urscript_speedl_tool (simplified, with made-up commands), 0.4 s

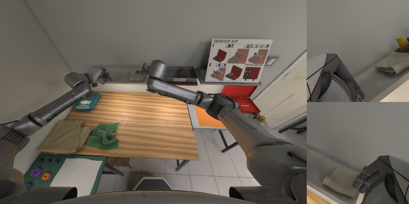R -64 401 582, -30 91 28, -6 -31 95, 39, tips 14 23 135, 25 79 136, 6 79 136, -11 79 131. L -316 451 619, 29 85 44, -21 50 -84, 0, tips 22 -48 87, 19 -51 134, 7 -48 80, -11 -43 72. Base. Head 0 48. Camera 838, 0 75 67, 100 0 0

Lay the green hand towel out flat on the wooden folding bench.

right: speedl(in_tool([0.020, -0.141, 0.024, 0.01, -0.04, -0.14]), a=5)
right: rq_move(159)
right: set_thumb([0.000, 0.000, 0.000])
right: set_index([0.000, 0.000, 0.000])
right: set_middle([0.000, 0.000, 0.000])
right: set_ring([0.000, 0.000, 0.000])
left: speedl(in_tool([0.026, 0.123, -0.036, -0.11, -0.17, -0.19]), a=5)
left: rq_move(255)
left: set_thumb([0.000, 0.000, 0.000])
left: set_index([0.000, 0.000, 0.000])
left: set_middle([0.000, 0.000, 0.000])
left: set_ring([0.000, 0.000, 0.000])
set_base([0.000, 0.000, 0.000])
set_head([0.00, 0.00])
